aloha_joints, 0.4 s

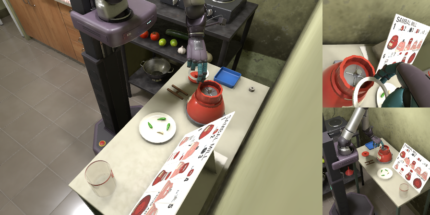R joints -8 39 22 126 91 -48 -28, 427 74 200, 0 0 -100, 68 -73 0, 78, tips 15 1 125, 24 94 125, 6 94 125, -10 42 56, -22 42 51. Torso joints 847. Base. Camera 738 -569 803, -40 51 -77, 79 62 0
[-0.142, 0.685, 0.379, 2.197, 1.586, -0.838, -0.482, 0.81, 0.015, 0.001, 0.125, 0.024, 0.094, 0.125, 0.006, 0.094, 0.125, -0.010, 0.042, 0.056, -0.022, 0.042, 0.051, 0.847, 0.000, 0.000, 0.000]

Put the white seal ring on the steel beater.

[-0.088, 0.793, 0.327, 2.008, 1.556, -0.787, -0.633, 0.65, 0.015, 0.014, 0.125, 0.023, 0.089, 0.127, 0.006, 0.088, 0.125, -0.010, 0.041, 0.056, -0.022, 0.041, 0.052, 0.847, 0.000, 0.000, 0.000]
